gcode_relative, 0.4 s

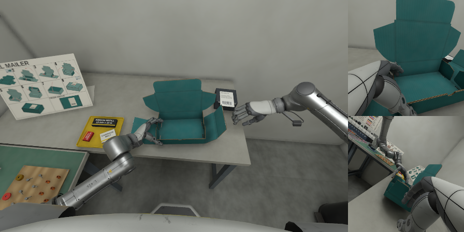R 533 -282 133, 0 38 -93, 1 93 38, 36, tips 14 25 134, 25 77 136, 7 77 135, -11 78 131. L 484 89 59, 11 -69 -71, -99 -6 -9, 101, tips 12 -12 137, 25 -128 125, 7 -130 125, -14 -130 121. Base. Head 3 53. Camera 127 3 709, 59 4 -80, 6 -100 0

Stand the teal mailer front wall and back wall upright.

T1 G91 G1 X0.0 Y0.0 Z0.0 A0.0 B0.0 C0.0 S35.6
T2 G91 G1 X-0.2 Y-2.6 Z0.7 A0.0 B0.0 C0.0 S101.6
